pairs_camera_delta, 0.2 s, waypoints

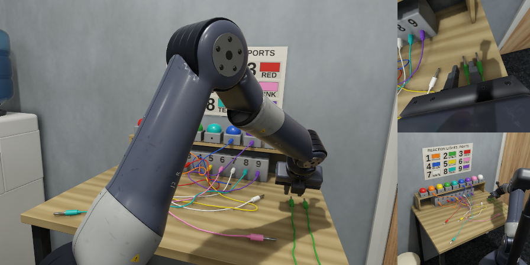R 274 169 760, 16 60 79, 96 8 -26, 26. Base. Camera 1175, 3 -98 -20

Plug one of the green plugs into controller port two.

position x=+0 y=+11 z=+1 rotation rx=-0.1 ry=+1.0 rz=+0.2 | base forward=+0 left=+0 turn_left=+0.0
